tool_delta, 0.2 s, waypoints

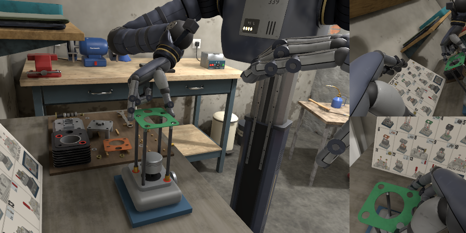R -38 213 554, 19 86 -47, -92 -1 -40, 54, tips 15 -1 126, 15 93 127, 7 43 66, -9 41 59, -21 40 53. L 139 96 278, -51 76 39, 60 65 -47, 96, tips 15 12 123, 21 -106 124, 4 -106 125, -13 -107 122, -28 -104 102. Base. Camera 1286, 3 36 93, 100 -7 0

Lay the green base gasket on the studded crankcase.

R500500500501500499513t500490497i500511497m500500507r500500503l500499505 L501500500 B500500500
